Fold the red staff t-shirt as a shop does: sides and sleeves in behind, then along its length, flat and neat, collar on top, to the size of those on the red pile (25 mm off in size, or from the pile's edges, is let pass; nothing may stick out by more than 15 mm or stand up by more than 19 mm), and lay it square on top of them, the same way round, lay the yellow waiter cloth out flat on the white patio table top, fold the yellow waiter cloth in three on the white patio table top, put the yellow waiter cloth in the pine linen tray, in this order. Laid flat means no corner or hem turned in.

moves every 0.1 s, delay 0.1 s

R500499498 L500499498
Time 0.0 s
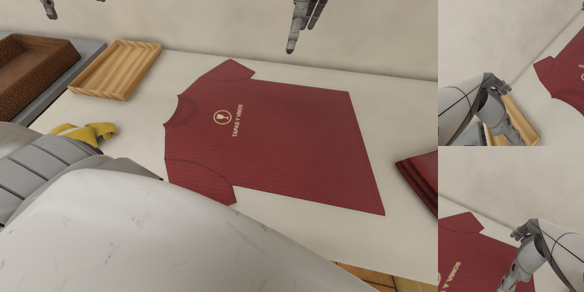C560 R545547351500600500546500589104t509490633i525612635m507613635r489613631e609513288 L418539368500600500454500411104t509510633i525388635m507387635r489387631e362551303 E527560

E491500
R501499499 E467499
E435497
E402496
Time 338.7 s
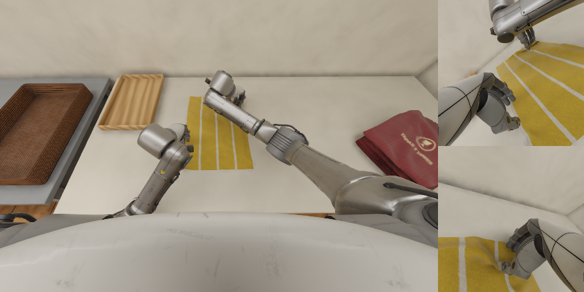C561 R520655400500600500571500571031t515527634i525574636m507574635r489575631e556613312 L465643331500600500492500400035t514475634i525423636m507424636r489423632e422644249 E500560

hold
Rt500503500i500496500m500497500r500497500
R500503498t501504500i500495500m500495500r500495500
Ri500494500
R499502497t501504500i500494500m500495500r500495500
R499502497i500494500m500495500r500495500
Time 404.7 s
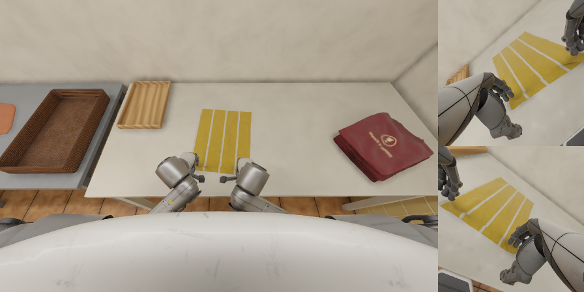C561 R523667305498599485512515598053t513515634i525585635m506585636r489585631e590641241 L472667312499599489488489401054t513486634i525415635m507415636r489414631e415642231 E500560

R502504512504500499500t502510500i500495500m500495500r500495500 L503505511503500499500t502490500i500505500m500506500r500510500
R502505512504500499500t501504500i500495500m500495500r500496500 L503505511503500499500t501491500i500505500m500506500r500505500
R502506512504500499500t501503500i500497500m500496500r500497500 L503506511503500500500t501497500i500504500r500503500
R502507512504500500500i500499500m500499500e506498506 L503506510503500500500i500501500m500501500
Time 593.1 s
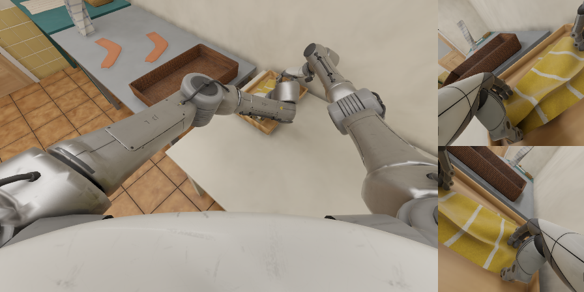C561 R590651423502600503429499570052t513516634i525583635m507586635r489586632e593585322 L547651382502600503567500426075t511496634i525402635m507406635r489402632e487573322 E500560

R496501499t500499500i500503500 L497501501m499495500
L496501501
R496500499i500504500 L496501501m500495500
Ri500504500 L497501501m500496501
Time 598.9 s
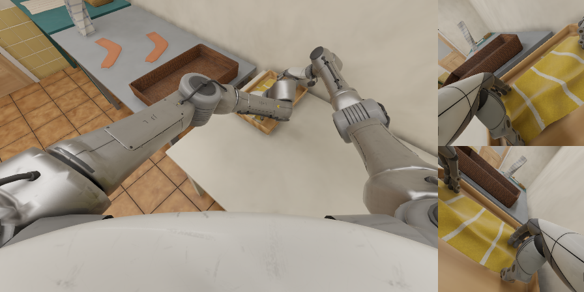C561 R590650424492599513429485569054t513516634i525586636m507586635r489586632e599590317 L545651385502600504567501426104t509509633i525387635m506389636r489387631e486574322 E500560

L499502499
Rt500499500 L498502499m500505501
L497502500m500504501
L497502500m500503500
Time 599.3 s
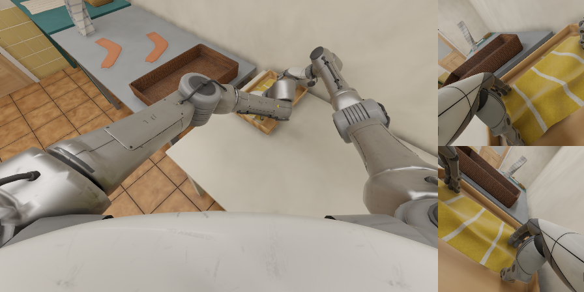C561 R590650424492599513429485569054t513516634i525586636m507586635r489586632e599590317 L544651386502600503567501426104t509510633i525387635m507391636r489387631e485574323 E500560

L497502500m500501500
Rt500499500 L497502500m500499500
L496502501m500498501
L496502501m499496501
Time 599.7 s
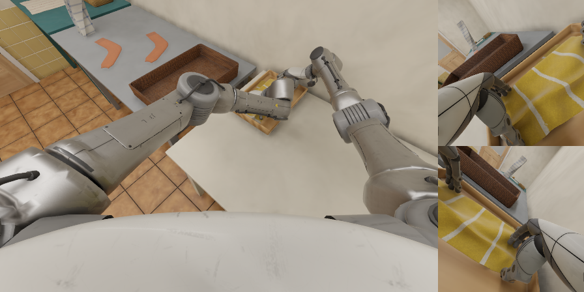C561 R590650424492599513429485569053t513516634i525586636m507586635r489586632e599590317 L543651386502600503567501426104t509510633i525387635m507393635r489387631e484574323 E500560

L496502501m499495501
R498502498 L497502501m499495500
Rt500499500 L497502501m499495500
L497502500m500496500
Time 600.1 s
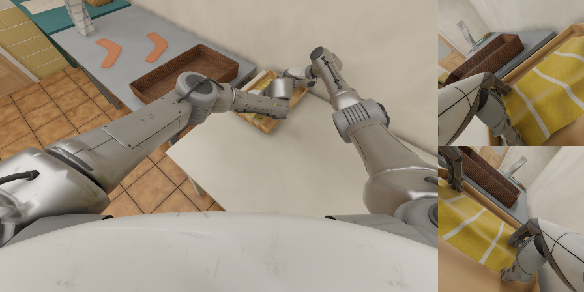C561 R590650424492599513429485569054t513516634i525586636m507586635r489586632e598590317 L542651388502600503567501426104t509510633i525387635m506389636r489387631e484574323 E500560

L497502500m500496500
hold
Rt500499500
hold
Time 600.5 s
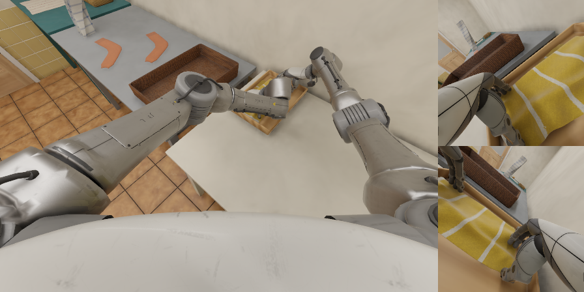C561 R590650424492599513429485569054t513516634i525586636m507586635r489586632e598590317 L542651388502600503567501426104t509510633i525387635m506386635r489387631e484574324 E500560

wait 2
R498500498 L499500499m500499500
R498496498 L499496499t500501499
R498493498 L499493499t500501500
R498489498 L498489498m500501500
R498486497t500501500 L498487497
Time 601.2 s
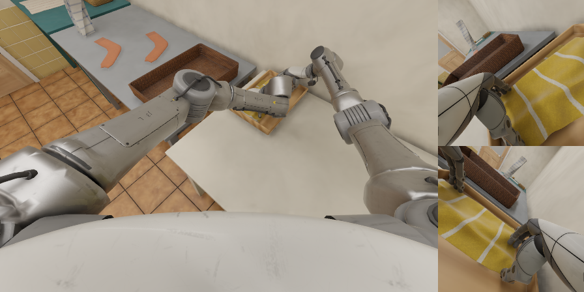C561 R589648423491599513429485569054t513515634i525586636m507586635r489586632e600590315 L541649387503600502567500426104t509511633i525387635m506386635r489387631e482572324 E500560

R498486497500501499500 L499488497
R497488499499501498500 L499489497m500501500
R495489500498500497500 L499488498
R493489501498500497500 L499488498
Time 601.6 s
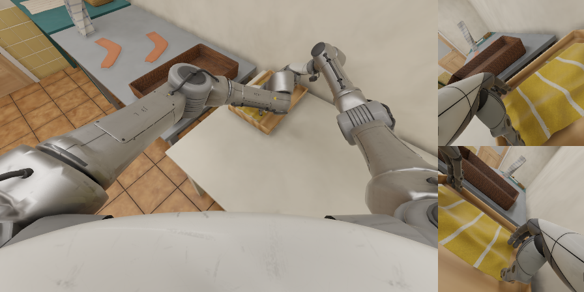C561 R588643423494599511429488569054t513516634i525586636m507586635r489586632e601589316 L542644387503600502567500426104t509511633i525387635m506387635r489387631e480569326 E500560

R493490501498501497500 L499490497
R493491500498501497500 L499491496499499500500
R495493499498500497500 L498494497
R497496499 L499496499
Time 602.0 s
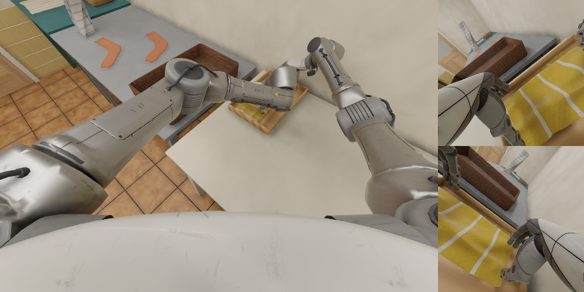C561 R587640424499600508429493570054t513516634i525586636m507586635r489586632e600587317 L542641386503600502568499426104t509511633i525387635m506387635r489387631e479567327 E500560

R498498499 L499498499
hold
hold
R498498497 Lt501496501i500504501m500502500r500503500
L499499498t501492501i500508501m500506500r500506500
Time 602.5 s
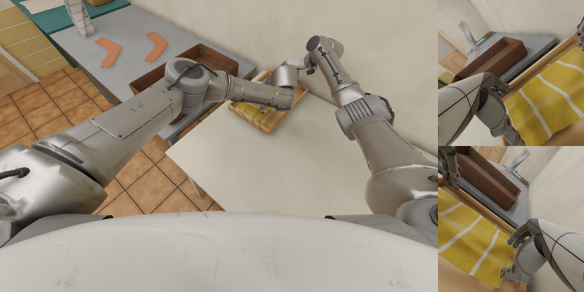C561 R586640424499600508429494570054t513516634i525586636m507586635r489586632e600587317 L542640386503600501568499426104t509511633i525387635m506387635r489387631e479567327 E500560

R497500496499500500500 L500500497501500500500t502490500i500510500m500509500r500509500
R495501494 L502502497501500501500t502489500i500510500m500510500r500510500
R494502494498500499500 L502503497t501496500i500504500m500510500r500506500
R494503494498500499500 L503503496501500501500t501496500i500504500m500505500r500506500
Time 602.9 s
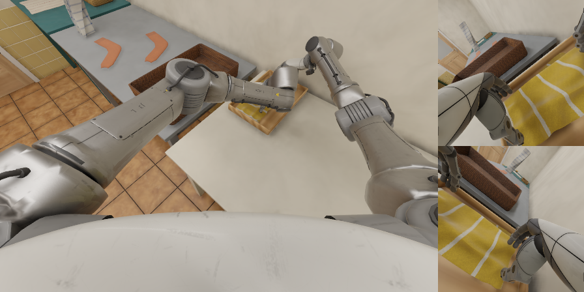C561 R585641423499600507429495570054t513516634i525586636m507586635r489586632e600588317 L543641386502600502568500426083t511498634i525400635m506398635r489398631e481568326 E500560

R493503494498500500500 L502503496501500501500t500499500i500501500m500500501
R494504493 L501504497t500491500i500505500m500501500
R495504494499500500500 L501505497500501501500t500499500i500501500m500502500
R496505496 L502506497t500494500i500503500
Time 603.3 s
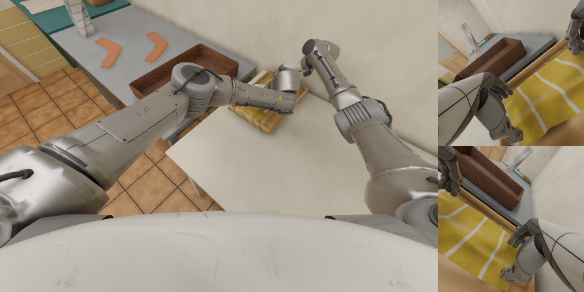C561 R583643421499600504429497570054t513516634i525586636m507586635r489586632e600590316 L544643385501600503568502426075t511493634i525403636m506401635r489402631e484570324 E500560

R496506497 L501506497501500500500t500502500i500499500
R497507497 L500506498m500501500
R497506497 L499506498i500499500
R497506497 L499506498t500502500
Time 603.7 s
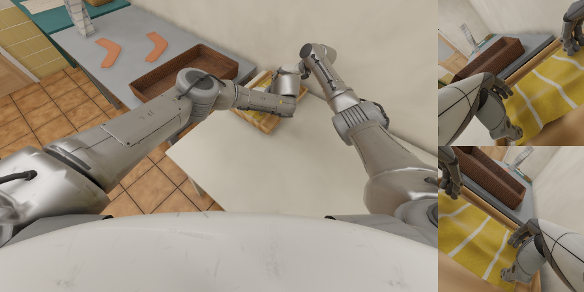C561 R582646420499600503429497570054t513516634i525586636m507586635r489586632e599591316 L545646385500600503567502426074t511494634i525403636m506403635r489402631e485572322 E500560

R498506497 L499506498
R498505498 L499505499
R499503498 L499503499
R499502498499500499500 L499501498
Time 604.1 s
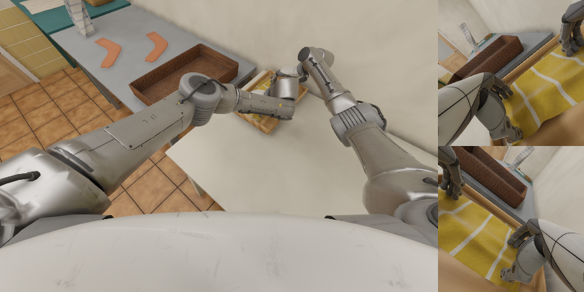C561 R581649420499600504429497570054t513516634i525586636m507586635r489586632e598592316 L545649385500600503567502426075t511495634i525403636m506403635r489402631e487574321 E500560

hold
hold
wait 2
R499499498 L498499499
R499500498 L498500499
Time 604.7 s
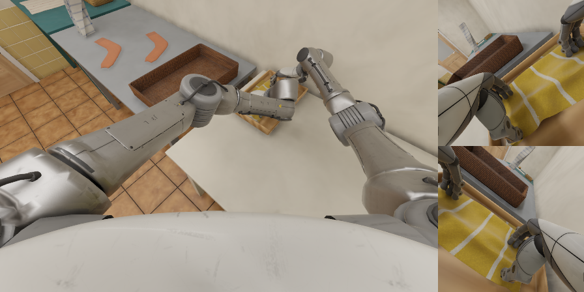C561 R581650420500600503429498570054t513516634i525586636m507586635r489586632e597592316 L545650384500600503567502426075t511495634i525403636m506403635r489402631e487574321 E500560

R499501498
R498501498 L499500498
L499500498
R499500498 L499501499
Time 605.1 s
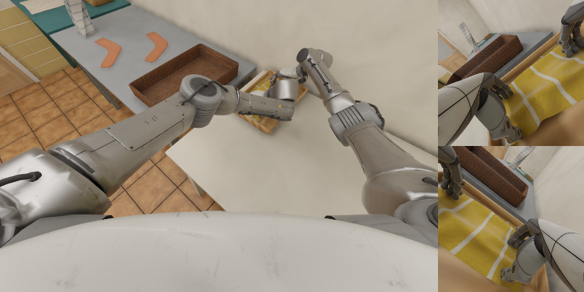C561 R581650420500600503429498570053t513516634i525585636m507586635r489586632e597592316 L545650385500600503567502426075t511495634i525403636m506403635r489402631e487575321 E500560

R499501498
L498501498
Ri500500499 L498501498
R499500498
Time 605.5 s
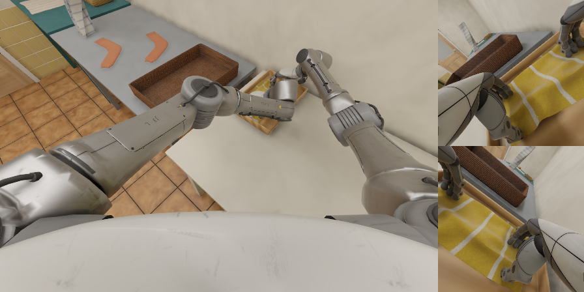C561 R581651420500600503429498570053t513516634i525585636m506586635r489586632e597592316 L545651385500600504567502426076t511495634i525403636m506403635r489402631e487575321 E500560

hold
R499500499
hold
hold
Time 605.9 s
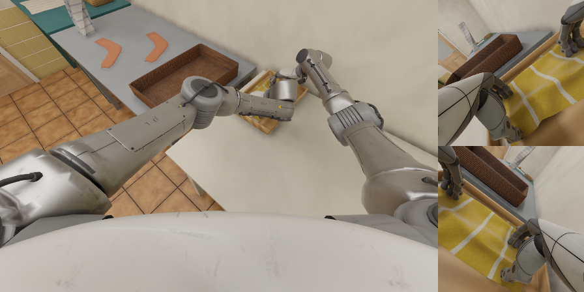C561 R582651421500600503429498570054t513516634i525585635m507586635r489586632e597592317 L545651385500600503567502426075t511495634i525403636m506403635r489402631e487575321 E500560

hold
R499500498t500497500i500503501m500503500r500503500 Lt500502500i500498500m500497500r500498500
Rt499493500i500508501m500507500r500506500 L499502498t499507500i500494500m500493500r500494500
Rt498488500i501513500m500512500r500509500 Lt498512500i500491500m500488500r500491500
R499501499t498486500i501516500m500516500r500511500 L498501498t498516498i500490500m500485499r500491500
Rt498488500i500518499m500518500r500511500 Lt498517496m500483499r500492500
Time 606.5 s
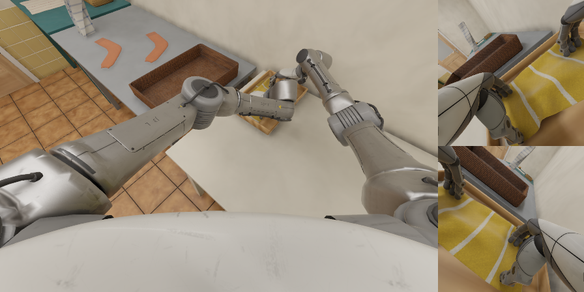C561 R582651421500600503429498570073t511507634i525596636m507596635r489596632e597592317 L545651385500600503567502426095t510504634i525394636m506392635r489393631e487575321 E500560

Rt498486499i500519498m499519499r500511500 Lt498514496i500495500m500487499r500493500
Rt498485498i500519496m499519498r500511500 L499501499t499509496i500497499m500492499
Rt498487497m499518497r500510500 Lt500498501
R498500498t499495499i500499500m500512498 Lt501493503m501500500
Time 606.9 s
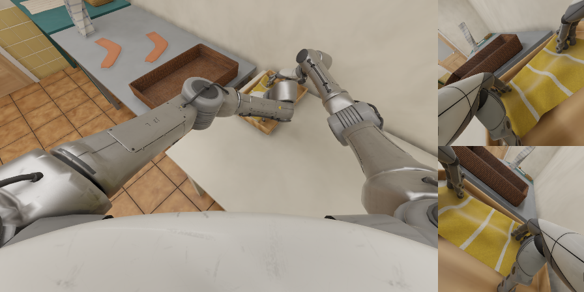C561 R582652420500600503429498570104t509489632i525620632m506619633r488610632e596592316 L545652385500600504567503426104t508517630i524390635m507380634r489387631e488575320 E500560

Rt500501501i500494503m500506500 Li501497499m500502500
R499500498i500494502m501500501 L499500498m500504501
R499501498i500495502m501496502 Lt500497501i501496499m500506501
R499502498m501493502 Lm500506501
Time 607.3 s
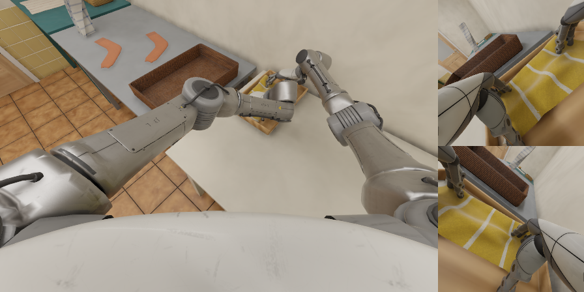C561 R582652421500600503429498570104t509489633i525615634m506624633r488613632e596592317 L545652385500600504567503426104t509511633i525389635m507382634r489387631e488576320 E500560

Ri499495502m500491502 L498501499i500497499m500506501
Rt500502501i499495502m500490502 Li499500500m500505501
R499503499m500490502 L498501499i500501500m499505501
Ri500496502m500490502 L498501499m499506501
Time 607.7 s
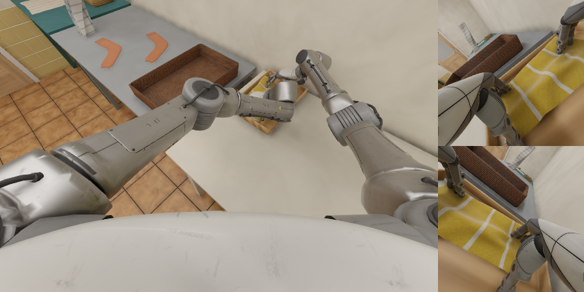C561 R581652421499600504429497570104t509489633i525612635m506619634r488613632e596592317 L545652385500600504567503426104t509511633i525387635m507385635r489387631e488576320 E500560

R499503499t500502501m500490502 L497501500t500498501
R498503500499500499500m500490502 L497502501
R498503501m500491501 L496502501
R498503501i499500500m500492501 L496501501
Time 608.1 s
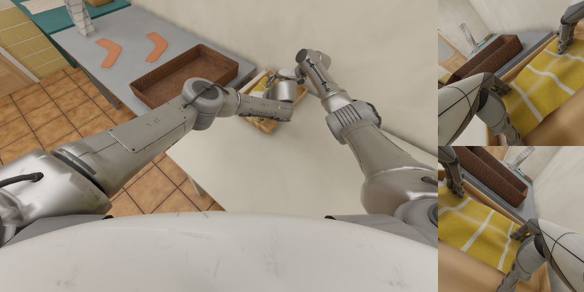C561 R581652422499600504429496570104t509490633i525609636m507613635r488613632e595591318 L544652386500600504567503426104t509510633i525387634m507389635r489387631e488576321 E500560

R498503500i499502499 L496501501
R498502500i499503499 L496502501m499501501
R498502500 L496502501
R498502501i500505498 L496502501m500499501
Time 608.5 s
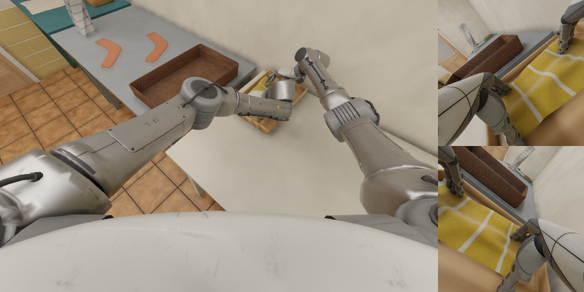C561 R580651423499600504429496570102t509491633i525608636m507609635r488613632e593590320 L543651387499600504567504426104t509509633i525387634m506391635r489387631e487576321 E500560

R498502501i500505498m499498501 L496502501m500498501
R498502501i500505498m499500501 L496502501m500497501
R498502501t500499500i500507498m499501501 Lm500497500
R497502500m499503501 L497502500m500497500
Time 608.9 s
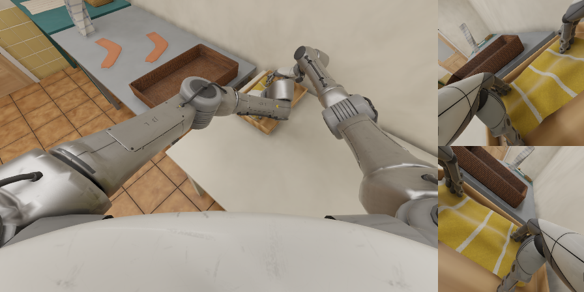C561 R580651425499600504429496570102t509491633i524610636m507608636r488613632e591588321 L543651388499600504567504426104t509509633i525387634m507389636r489387631e486576322 E500560

R497501500m499503500 Lm500497500
R497502501i500501500m499504500
R497501501i500499500m499504500 Lt500499500
R497501500m500504500 Lt500501500m499498500
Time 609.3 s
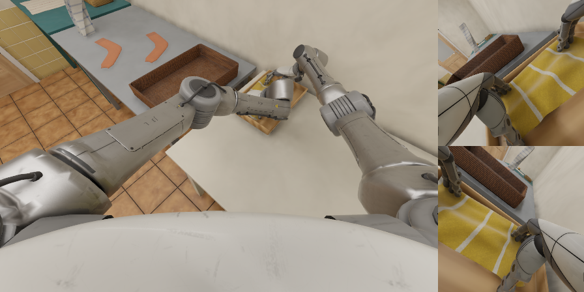C561 R579651426499600504429497570104t509490633i524613634m506610636r488613632e589587323 L542651388499600504567503426104t509510633i525387634m507387636r489387631e486576322 E500560

R497501500m500505500
R497501500i501499501
R496501499
Rm500503500 Lm500500501
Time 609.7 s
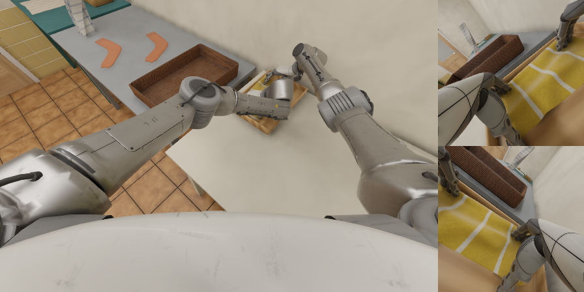C561 R579651427499600504429497570104t509490633i525613635m506613635r488613632e587585324 L542651388500600504567503426104t509510633i525387634m506386635r489387631e486576321 E500560

Rm500503500
R498501497i500499500 Lm500501500
Lt500499500
hold
